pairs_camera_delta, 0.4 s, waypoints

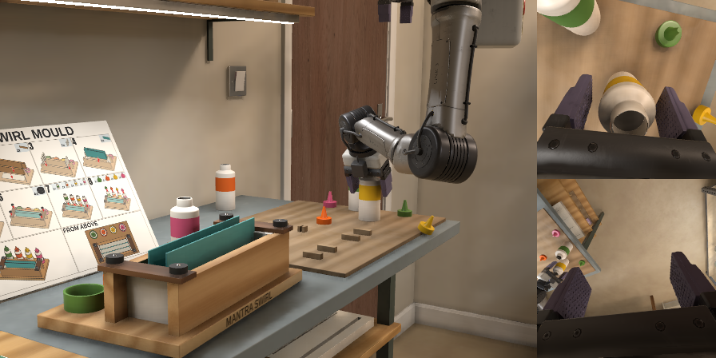R 380 -481 2144, 0 99 16, 73 -11 68, 94. L 247 20 1730, 22 84 50, 84 9 -53, 74. Base. Camera 388, 0 -99 -16

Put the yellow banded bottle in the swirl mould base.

R: position x=+0 y=+0 z=+0 rotation rx=-0.1 ry=-0.1 rz=+0.5 | L: position x=+0 y=+3 z=+2 rotation rx=+0.0 ry=+0.0 rz=+0.1 grip=-31 | base forward=+0 left=+1 turn_left=+0.0
